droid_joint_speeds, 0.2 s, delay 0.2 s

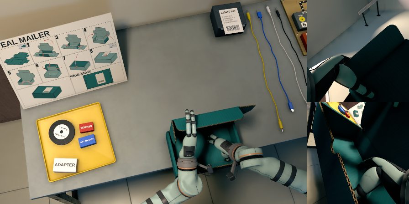R joints 31 31 -45 102 44 -74 50, 466 -84 813, 2 1 -100, 89 46 2, 81, tips 14 -6 102, 18 89 104, 3 90 105. L joints 40 29 -61 103 -51 -71 120, 536 27 1032, 95 -19 -25, -24 5 -97, 81, tips 17 7 105, 18 -89 104, 3 -89 105. Torso joints 285. Base. Camera 219 216 2143, 34 -8 -94, -23 -97 0

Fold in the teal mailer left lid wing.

[0.00, 0.00, 0.00, 0.00, 0.00, 0.00, 0.00, 0.00, 0.000, 0.000, 0.000, 0.000, 0.000, 0.000, 0.000, 0.000, 0.000, 0.01, -0.06, -0.02, -0.28, -0.17, 0.05, 0.24, 0.00, 0.000, 0.000, 0.000, -0.005, 0.007, -0.001, 0.000, 0.000, 0.000, 0.000, 0.000, 0.000, 0.00]
